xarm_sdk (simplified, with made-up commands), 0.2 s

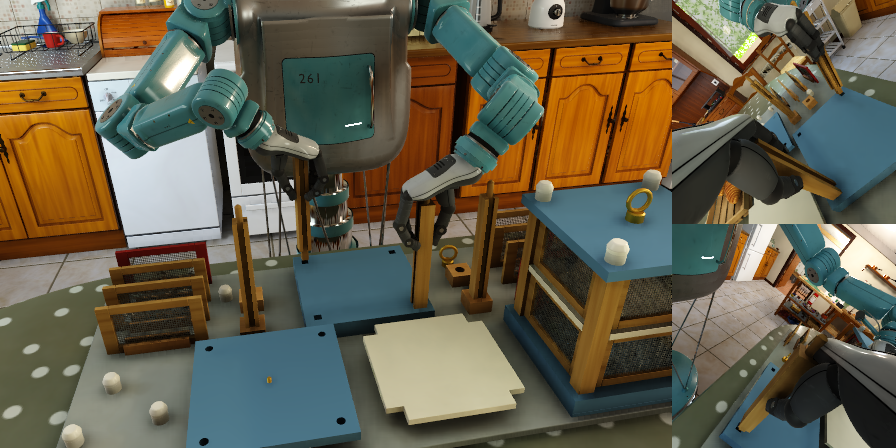R 428 -101 186, -12 7 -99, -2 100 7, 10, tips 16 31 124, 22 57 125, 5 56 124. L 599 65 168, 5 -6 -100, -3 100 -6, 16, tips 16 -29 124, 20 -60 125, 4 -61 124. Base. Camera 1289 -180 591, -87 14 -48, 17 98 -3
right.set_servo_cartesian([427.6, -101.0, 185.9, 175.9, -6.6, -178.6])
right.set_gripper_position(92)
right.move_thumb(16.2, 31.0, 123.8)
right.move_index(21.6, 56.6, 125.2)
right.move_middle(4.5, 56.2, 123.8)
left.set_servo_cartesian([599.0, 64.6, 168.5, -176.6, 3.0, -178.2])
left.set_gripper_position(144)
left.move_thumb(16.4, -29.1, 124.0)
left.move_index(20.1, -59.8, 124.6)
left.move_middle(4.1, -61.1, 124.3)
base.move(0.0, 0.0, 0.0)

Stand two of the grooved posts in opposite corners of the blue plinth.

right.set_servo_cartesian([432.4, -101.9, 183.7, 175.3, -8.5, -180.9])
right.set_gripper_position(0)
right.move_thumb(17.2, 48.5, 118.1)
right.move_index(19.9, 43.9, 119.9)
right.move_middle(4.7, 53.8, 122.4)
left.set_servo_cartesian([599.1, 65.6, 158.5, -176.5, 2.3, -178.4])
left.set_gripper_position(14)
left.move_thumb(17.1, -49.5, 118.1)
left.move_index(20.0, -48.3, 120.4)
left.move_middle(4.3, -57.6, 123.2)
